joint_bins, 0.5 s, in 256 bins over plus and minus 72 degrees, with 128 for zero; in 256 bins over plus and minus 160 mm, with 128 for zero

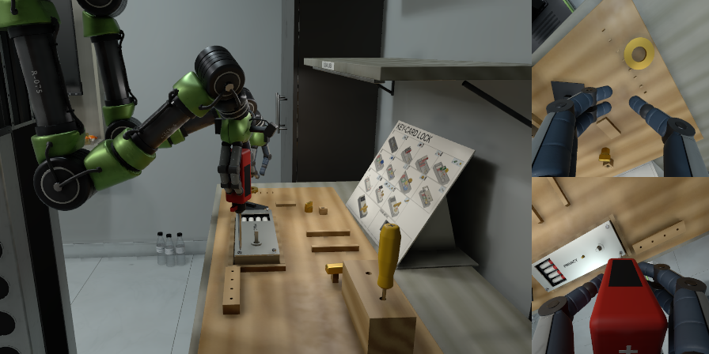R joints 2 -1 131 39 -109 129, 433 -171 204, 2 -1 -100, -37 -93 0, 35, tips 0 -24 143, 12 30 146, -12 27 146. L joints 7 -1 112 -26 -80 -140, 489 317 96, 0 1 -100, 66 75 0, 21, tips 0 20 145, 12 -19 146, -12 -19 146. Torso joints 718. Base. Camera 439 -1056 465, 5 96 -27, 100 -5 0

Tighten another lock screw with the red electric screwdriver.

128 129 129 128 127 129 41 128 128 128 128 128 128 128 128 128 128 128 128 128 128 128 43 128 128 128 128 128 128 128 128 128 128 128 128 128
